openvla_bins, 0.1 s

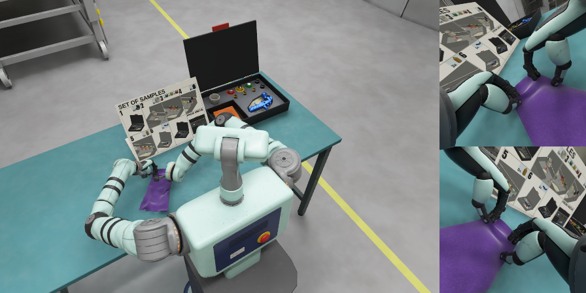R -236 139 1436, -18 63 76, -13 -78 61, 27, tips 13 20 105, 18 59 105, 3 60 105. L -307 129 1445, 32 65 69, -27 76 -59, 0, tips 14 -35 102, 18 -47 104, 3 -47 104. Base. Camera 1180, 0 -66 -75

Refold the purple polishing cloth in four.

128 126 127 128 128 128 94 128 128 128 128 128 128 128 128 128 128 128 128 128 128 128 2 128 128 128 128 128 128 128 128 128 128 128 128
